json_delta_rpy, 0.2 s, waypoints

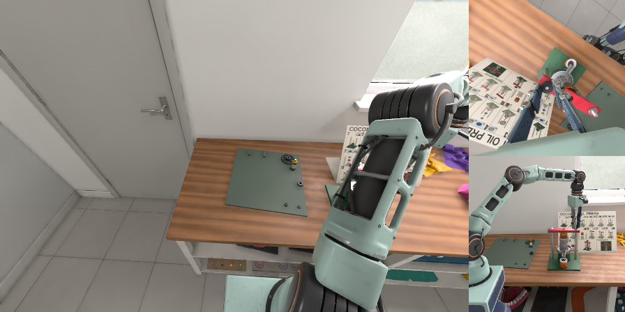R 470 -455 258, 0 0 -100, -70 71 0, 28. Base. Camera 1 140 738, 70 4 -71, 6 -100 0

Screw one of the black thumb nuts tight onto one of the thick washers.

{"arm": {"position": {"x": 0.4, "y": -0.5, "z": 0.0}, "rotation": {"roll": -0.2, "pitch": -0.1, "yaw": -30.6}, "grip": 0.14}, "base": {"forward": -0.2, "left": -0.1, "turn_left": 0.0}}
